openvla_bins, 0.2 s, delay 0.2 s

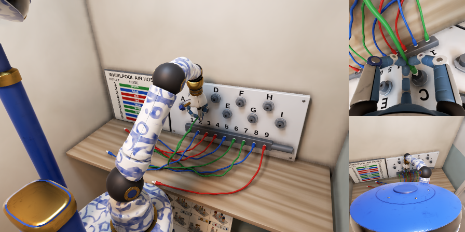R 122 8 1126, 16 76 63, -12 -61 78, 5, tips 0 -10 133, 11 6 133, -9 2 133. Base. Camera 1655, -7 -86 -50

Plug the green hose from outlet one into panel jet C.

128 127 129 128 128 128 0 128 132 126 124 126 124 133 125 123 128 128 128
